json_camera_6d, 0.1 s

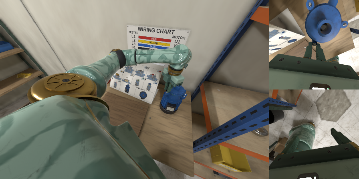R 329 570 300, 0 70 71, 47 63 -62, 110. L 198 -2 540, 0 70 71, 36 67 -65, 14. Base. Head 55 46. Camera 599, 0 -69 -72
{"right": {"position": [0.329, 0.570, 0.300], "rotation": [0.882, -0.339, 0.329, 0.472, 0.629, -0.618], "gripper": 0.110}, "left": {"position": [0.198, -0.002, 0.540], "rotation": [0.932, -0.257, 0.257, 0.363, 0.667, -0.651], "gripper": 0.014}, "base": [0.000, 0.000, 0.000], "head": [0.961, 0.803]}

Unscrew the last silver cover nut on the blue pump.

{"right": {"position": [0.329, 0.570, 0.300], "rotation": [0.882, -0.339, 0.328, 0.472, 0.628, -0.618], "gripper": 0.110}, "left": {"position": [0.199, -0.003, 0.542], "rotation": [0.991, 0.095, -0.094, -0.134, 0.709, -0.693], "gripper": 0.024}, "base": [0.000, 0.000, 0.000], "head": [0.960, 0.803]}
